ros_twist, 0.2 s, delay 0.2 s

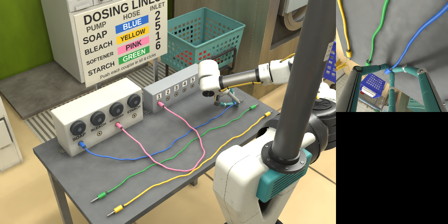R 576 -519 10, -1 -59 -81, 99 9 -8, 12, tips 0 -17 200, 3 6 196, -12 7 199. Base. Camera -304 490 1024, 63 -46 -63, -59 -81 0

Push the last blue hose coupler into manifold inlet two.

twist: {linear: {x: 0.002, y: -0.002, z: 0.059}, angular: {x: 0.00, y: 0.00, z: 0.00}}
gripper: {position: 0.013}
thumb: {thumb_x: 0.000, thumb_y: 0.104, thumb_z: -0.045}
index: {index_x: -0.124, index_y: -0.073, index_z: -0.065}
middle: {middle_x: 0.120, middle_y: -0.071, middle_z: -0.068}
cmd_vel: {linear: {x: 0.000, y: 0.000}, angular: {z: 0.00}}
